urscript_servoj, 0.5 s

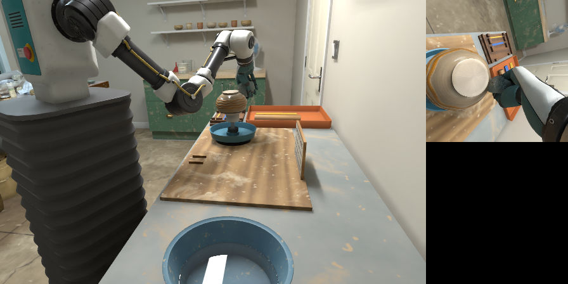R joints 32 21 97 31 -99 -52, 546 -342 190, 13 -36 -92, 63 75 -20, 0, tips 16 47 121, 23 58 125, 4 57 125, -12 53 121, -27 55 109. Torso joints 449. Base. Camera -405 -890 412, 73 58 -36, 60 -80 -5
servoj([0.5650, 0.3614, 1.6955, 0.5352, -1.7282, -0.9058])
rq_move(255)
set_thumb([0.016, 0.047, 0.121])
set_index([0.023, 0.058, 0.125])
set_middle([0.004, 0.057, 0.125])
set_ring([-0.012, 0.053, 0.121])
set_little([-0.027, 0.055, 0.109])
set_torso([0.449])
set_base([0.000, 0.000, 0.0000])

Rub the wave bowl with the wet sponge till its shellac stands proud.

servoj([0.5054, 0.4461, 1.7390, 0.5394, -1.7069, -0.7113])
set_thumb([0.018, 0.066, 0.111])
set_index([0.020, 0.041, 0.118])
set_middle([0.005, 0.049, 0.121])
set_ring([-0.012, 0.052, 0.121])
set_base([0.000, 0.000, 0.0003])
